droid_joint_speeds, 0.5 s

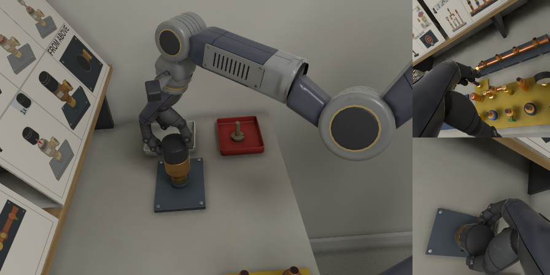R joints 23 45 34 60 -19 -82 -14, 486 -526 121, -26 22 -94, 74 -58 -34, 53, tips 14 12 124, 24 81 125, 6 80 125, -10 42 56, -22 42 51. L joints -71 35 31 104 -40 -98 21, 425 -52 263, 0 0 -100, -100 0 0, 96, tips 15 12 123, 21 -106 124, 4 -106 125, -13 -107 122, -28 -104 102. Torso joints 672. Base. Camera 582 4 591, -23 -73 -65, -94 35 -6

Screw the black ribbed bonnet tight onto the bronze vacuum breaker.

[-0.21, 0.09, 0.19, -0.07, -0.72, -0.14, 2.13, 0.60, 0.001, 0.005, -0.001, 0.001, -0.002, -0.001, 0.000, -0.004, -0.002, 0.000, 0.000, 0.000, 0.000, 0.000, 0.000, 0.00, 0.00, 0.00, 0.00, 0.00, 0.00, 0.00, 0.00, 0.000, 0.000, 0.000, 0.000, 0.000, 0.000, 0.000, 0.000, 0.000, 0.000, 0.000, 0.000, 0.000, 0.000, 0.000, 0.000, 0.000, 0.000, 0.000]
